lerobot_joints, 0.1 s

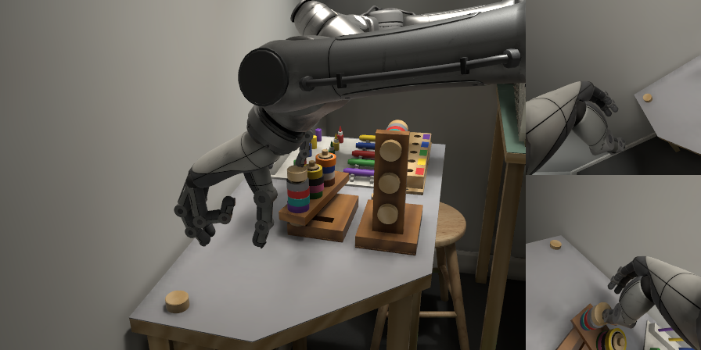R joints 81 17 -57 88 -135 92 -112, 599 147 151, 0 0 -100, 99 17 0, 40, tips 14 22 134, 26 78 135, 7 78 135, -11 44 71. L joints 114 105 -122 101 -87 43 -158, 559 501 207, 0 0 -100, -100 -8 0, 53, tips 13 -16 134, 26 -85 136, 7 -85 136, -11 -43 71. Torso joints 661. Base. Camera 317 1044 558, 31 -85 -42, -95 -32 -5
{"right_j1.pos": 80.9, "right_j2.pos": 17.1, "right_j3.pos": -56.7, "right_j4.pos": 88.1, "right_j5.pos": -134.8, "right_j6.pos": 92.2, "right_j7.pos": -112.4, "right_grip.pos": 38, "right_thumb_x.pos": 14.0, "right_thumb_y.pos": 22.4, "right_thumb_z.pos": 134.0, "right_index_x.pos": 25.8, "right_index_y.pos": 78.3, "right_index_z.pos": 135.5, "right_middle_x.pos": 7.1, "right_middle_y.pos": 78.3, "right_middle_z.pos": 135.2, "right_ring_x.pos": -10.8, "right_ring_y.pos": 43.6, "right_ring_z.pos": 71.2, "left_j1.pos": 114.0, "left_j2.pos": 105.3, "left_j3.pos": -121.8, "left_j4.pos": 101.4, "left_j5.pos": -87.4, "left_j6.pos": 43.2, "left_j7.pos": -158.1, "left_grip.pos": 51, "left_thumb_x.pos": 13.0, "left_thumb_y.pos": -16.4, "left_thumb_z.pos": 134.2, "left_index_x.pos": 26.0, "left_index_y.pos": -84.9, "left_index_z.pos": 135.8, "left_middle_x.pos": 7.0, "left_middle_y.pos": -85.3, "left_middle_z.pos": 135.9, "left_ring_x.pos": -11.0, "left_ring_y.pos": -43.2, "left_ring_z.pos": 71.0, "t1.pos": 660.5, "forward.pos": 0.0, "left.pos": 0.0, "turn_left.pos": 0.0}

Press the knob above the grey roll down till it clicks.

{"right_j1.pos": 80.5, "right_j2.pos": 16.7, "right_j3.pos": -57.3, "right_j4.pos": 86.8, "right_j5.pos": -135.3, "right_j6.pos": 91.0, "right_j7.pos": -112.8, "right_grip.pos": 38, "right_thumb_x.pos": 14.1, "right_thumb_y.pos": 22.5, "right_thumb_z.pos": 134.0, "right_index_x.pos": 25.8, "right_index_y.pos": 79.1, "right_index_z.pos": 135.4, "right_middle_x.pos": 7.1, "right_middle_y.pos": 78.4, "right_middle_z.pos": 135.2, "right_ring_x.pos": -10.8, "right_ring_y.pos": 43.6, "right_ring_z.pos": 71.3, "left_j1.pos": 114.0, "left_j2.pos": 105.2, "left_j3.pos": -121.8, "left_j4.pos": 101.3, "left_j5.pos": -87.3, "left_j6.pos": 43.2, "left_j7.pos": -158.1, "left_grip.pos": 51, "left_thumb_x.pos": 12.9, "left_thumb_y.pos": -16.4, "left_thumb_z.pos": 134.2, "left_index_x.pos": 26.0, "left_index_y.pos": -84.2, "left_index_z.pos": 135.8, "left_middle_x.pos": 6.9, "left_middle_y.pos": -84.5, "left_middle_z.pos": 135.8, "left_ring_x.pos": -11.0, "left_ring_y.pos": -43.3, "left_ring_z.pos": 70.6, "t1.pos": 660.5, "forward.pos": 0.1, "left.pos": -0.1, "turn_left.pos": 0.0}
